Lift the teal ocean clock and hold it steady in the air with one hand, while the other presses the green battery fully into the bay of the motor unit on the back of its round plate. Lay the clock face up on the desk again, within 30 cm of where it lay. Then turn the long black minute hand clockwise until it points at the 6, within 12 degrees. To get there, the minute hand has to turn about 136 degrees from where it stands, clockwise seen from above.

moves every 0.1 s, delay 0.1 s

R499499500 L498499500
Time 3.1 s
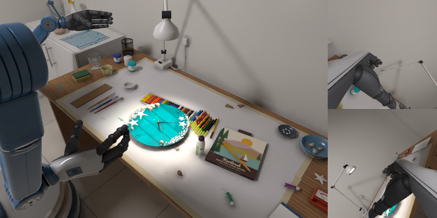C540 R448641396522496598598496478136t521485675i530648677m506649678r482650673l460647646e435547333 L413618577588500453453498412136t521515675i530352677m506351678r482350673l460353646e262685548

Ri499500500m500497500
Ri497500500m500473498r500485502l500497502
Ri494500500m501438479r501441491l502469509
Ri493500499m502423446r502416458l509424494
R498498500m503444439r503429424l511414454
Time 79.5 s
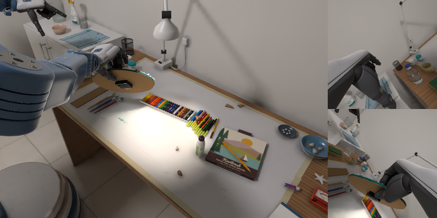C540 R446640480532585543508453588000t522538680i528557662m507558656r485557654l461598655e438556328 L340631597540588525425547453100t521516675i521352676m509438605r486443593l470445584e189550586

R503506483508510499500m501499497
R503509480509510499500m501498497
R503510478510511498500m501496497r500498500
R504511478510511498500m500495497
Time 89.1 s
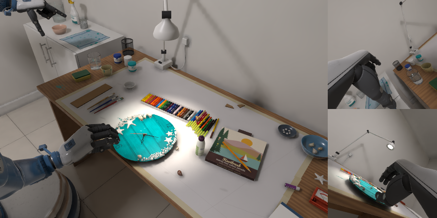C540 R449678421566562542553421532040t521536676i530597678m506597677r483598672l461603655e417583315 L340631597540588525425547453100t521516675i521352676m509438605r486443593l470445584e190550586

R531483513491504515500
R533485513491505515500
R533485513491505514500
R533485513491504514500
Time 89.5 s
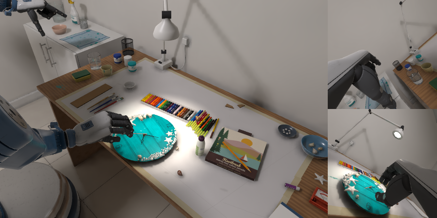C540 R461674426554578531569438537040t521536676i530597678m506597677r483598672l461601655e431564321 L340631597540588525425547453100t521516675i521352676m509438605r486443593l470445584e189550586

R531486513492504514500
R519490508495503509500
R506494502
hold
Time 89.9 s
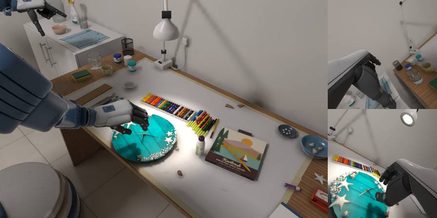C540 R470671430541589521580454539040t521536676i530597678m506597678r483598672l461601655e437552327 L340631598540588525425547453100t521516675i521352676m509438605r486443593l470445584e189550586

hold
R499500499
hold
hold
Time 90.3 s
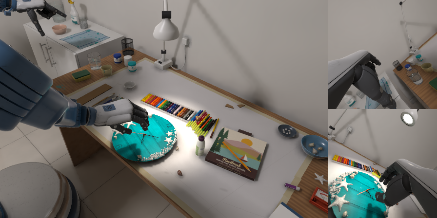C540 R470671430542588521580453539040t521536676i530597678m506597678r483598672l461601655e437553326 L339631597540588525425547453100t521516675i521352676m509438605r486443593l470445584e189550586

R500499499
hold
hold
hold
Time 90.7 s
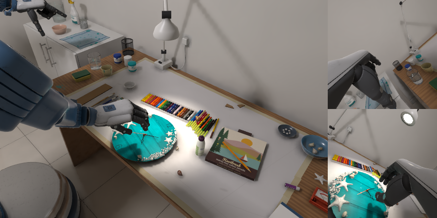C540 R470671429542588521580453539040t521536676i530597678m506597678r483598672l461601655e437553327 L340631597540588525425547453100t521516675i521352676m509438605r486443593l470445584e189550586

hold
hold
hold
hold
Rt502500500i500502501
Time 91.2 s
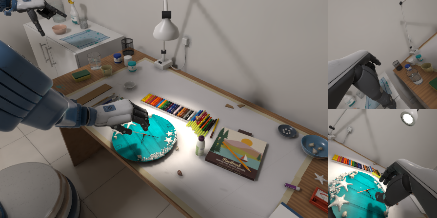C540 R470671429542588521580453539040t521536676i530597678m506597678r483598672l461601655e437553326 L340631597540588525425547453100t521516675i521352676m509438605r486443593l470445584e189550586

Rt529514499i501517502m500512504r499503501
Rt562540485i504556494m499548506r498524504l497509500
Rt570567462i507587473m500581495r496554500l491528496
Rt541582442i507580463m500592473r494590475l485557480
Rt494576442i504544473m501572462r495581463l487559470
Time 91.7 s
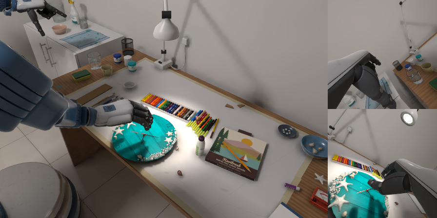C540 R470671429542588521579453538059t599601641i536683657m505678674r478656672l452632651e437553326 L340631597540588525425547453100t521516675i521352676m509438605r486443593l470445584e189550586

Rt481548462i501514488m501539471l493537476
Rt492515487i500506494m501508493r499511490l498514488
Rt499494506i494484514m500478517r500492507l499505494
Rt495474518i487440535m499416531r502454527l501485511
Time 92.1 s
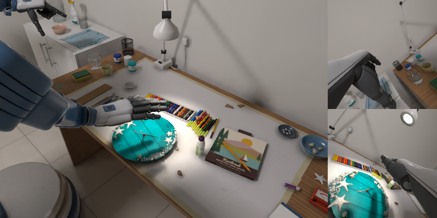C540 R470671429542588521579453538040t584645606i537699643m506713650r475702643l444670626e437553326 L340631597540588525425547453100t521516675i521352676m509438605r486443593l470445584e189550586

Rt479456519i488392536m500366492r507387513l510429521
Rt462441506i493396517m503379444r510368457l521391489
Rt458446493i500426497m504435435r508409430l520409450
Rt471462490i501470495r504471440l520459441
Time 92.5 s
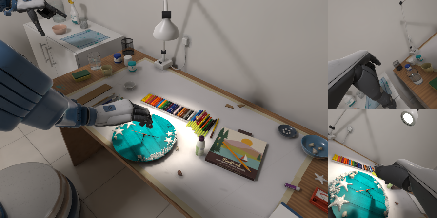C540 R470671429542588521580453539000t555593624i523587681m508568632r484567636l453572633e437553327 L340631597540588525425547453100t521516675i521352676m509438605r486443593l470445584e189550586

R499499500t485482495r501498477
Rt492494496i501497499m500499497r500500492l501500490
Rt496497498i500501500m500499497r500500497l500500497
Rt497498498m500499497r500500498
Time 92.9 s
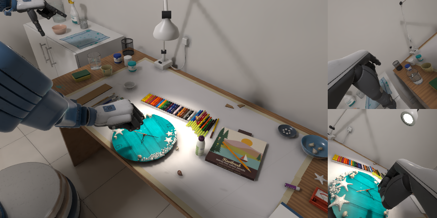C540 R470671430542588521580453538000t531564615i525569677m508561611r486557595l468555586e437553326 L340631597540588525425547453100t521516675i521352676m509438605r486443593l470445584e189550586

Ri500499500m500501495l500500499
Ri499503501m500500497
Ri500497499m500501497
hold
